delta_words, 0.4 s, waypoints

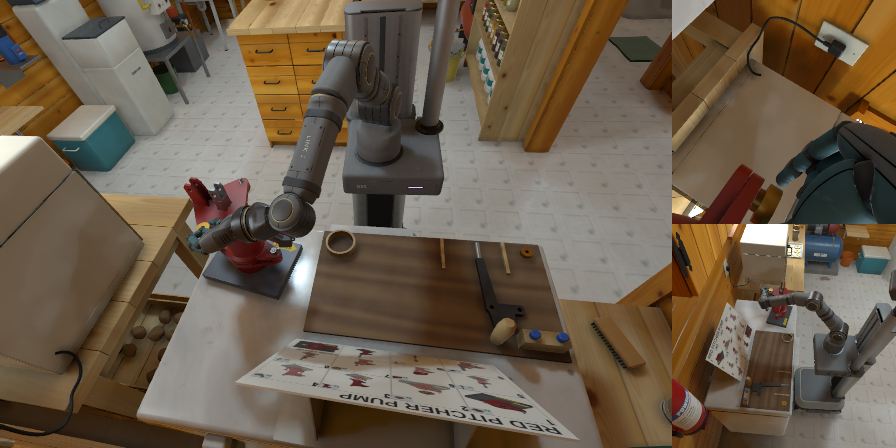R -307 471 385, -69 34 64, -69 -1 -73, 23, tips 13 15 104, 13 64 105, 5 36 62. Base. Camera 722, -7 78 63, 100 9 0

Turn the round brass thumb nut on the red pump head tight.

R right 2 down 1 away 3 ccw 38 open 1t500500500i500500500m500500500 B500500500
